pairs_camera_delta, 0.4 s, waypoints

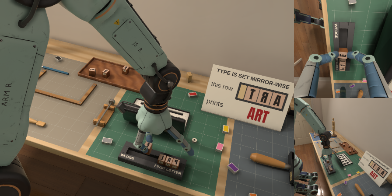R 11 133 809, -7 76 65, 73 -41 55, 85, tips 0 -21 146, 16 11 146, -98 56 127. Base. Camera 694, 7 -76 -64

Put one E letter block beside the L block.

position x=+15 y=+14 z=+7 rotation rx=-1.2 ry=-2.5 rz=-1.3 grip=-14 thumb thumb_x=+0 thumb_y=+8 thumb_z=-3 index index_x=-7 index_y=-10 index_z=-5 middle middle_x=+0 middle_y=+0 middle_z=+0
